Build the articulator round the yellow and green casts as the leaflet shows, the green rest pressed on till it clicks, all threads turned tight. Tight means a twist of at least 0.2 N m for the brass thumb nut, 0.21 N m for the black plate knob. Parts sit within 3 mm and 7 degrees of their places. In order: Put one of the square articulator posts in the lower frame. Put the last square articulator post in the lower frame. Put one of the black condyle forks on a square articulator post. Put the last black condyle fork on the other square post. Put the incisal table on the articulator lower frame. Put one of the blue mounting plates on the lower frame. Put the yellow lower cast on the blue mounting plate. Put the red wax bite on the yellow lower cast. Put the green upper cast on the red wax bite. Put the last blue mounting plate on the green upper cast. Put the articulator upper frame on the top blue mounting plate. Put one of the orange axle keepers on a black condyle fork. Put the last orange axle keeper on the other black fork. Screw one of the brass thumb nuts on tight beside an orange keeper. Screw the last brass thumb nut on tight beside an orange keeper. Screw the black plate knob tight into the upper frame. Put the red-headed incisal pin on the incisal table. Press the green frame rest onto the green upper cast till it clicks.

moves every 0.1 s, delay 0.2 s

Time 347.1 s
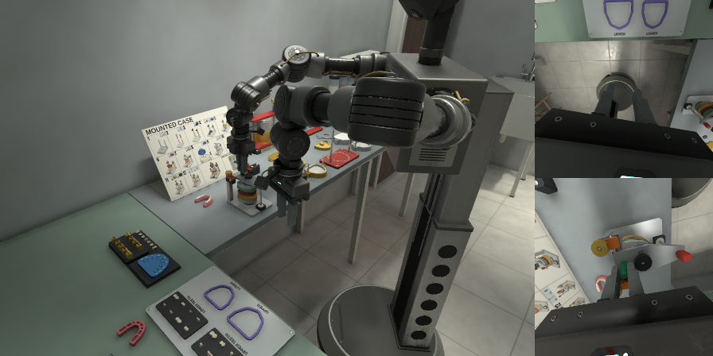C529 R480655537501600500571500430014e528562569 L516629425500600500448500585032e549542377

hold
hold
R501499500
R501501500
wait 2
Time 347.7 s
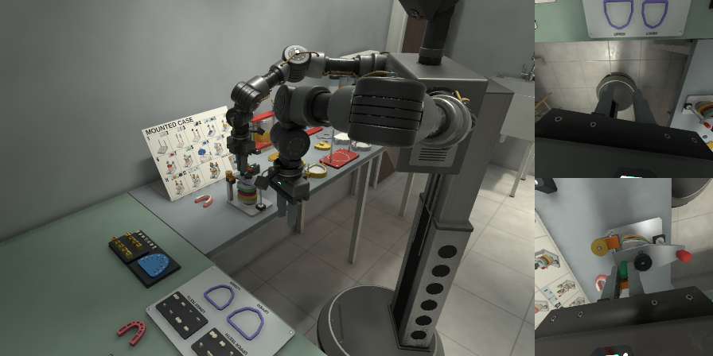C529 R480655536500600500571500430014e528563569 L516629425500600500448500586032e549542377

hold
R500500500500499500511
hold
R500500500500500500500
hold
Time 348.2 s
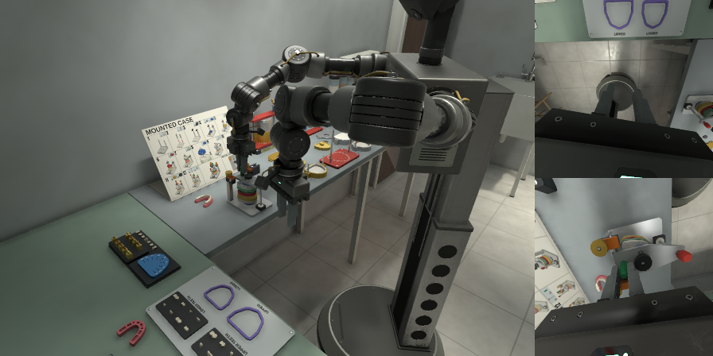C529 R480655536500600500572500430017e528563569 L516629425500600500448500586032e549542377

hold
hold
hold
R501491501
R502481503
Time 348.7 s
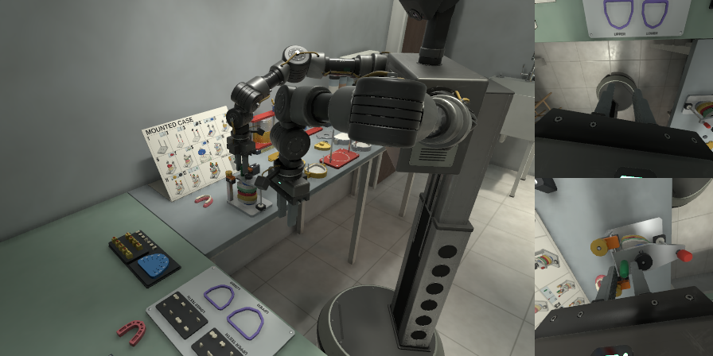C529 R480655536500600500571500430025e528563569 L516629425500600500448500585032e549542377

R507468510
R515463520500499500500e506465532
R528465536500498500500
R539474551
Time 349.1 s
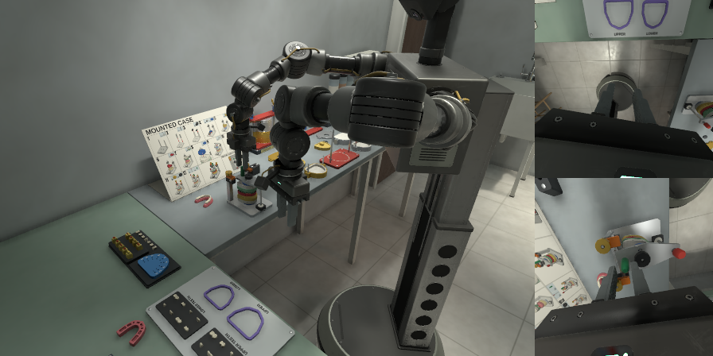C529 R482647538500600500571500430025e529555575 L516629425500600500448500585032e549542377

R546481560500498499500
R548484564499497499500
R548485563e533481573
R548485562500497499500
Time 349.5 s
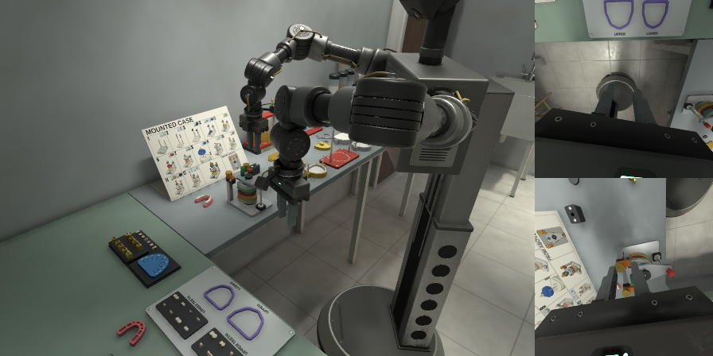C529 R496637557500600500573500432025e536545602 L516629425500600500448500585032e549542377

R548484561
R549485562500497499500
R548485563
R547486563500498500500e556495555
